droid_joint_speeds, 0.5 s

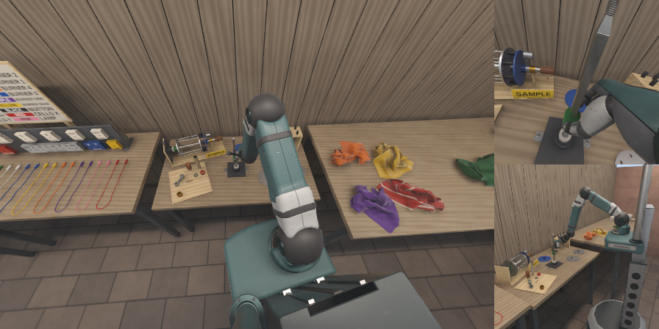R joints -2 51 114 -30 40, 621 57 138, 21 40 -89, 88 -48 -1, 16, tips 16 25 124, 15 67 125, 7 45 63. Torso joints 704. Camera 10 154 926, 56 -15 -82, -26 -96 0

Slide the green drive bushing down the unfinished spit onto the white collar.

[0.00, 0.35, -0.19, -0.16, 0.00, 0.99, 0.000, 0.000, 0.000, 0.000, 0.000, 0.000, 0.000, 0.000, 0.000, 0.000]
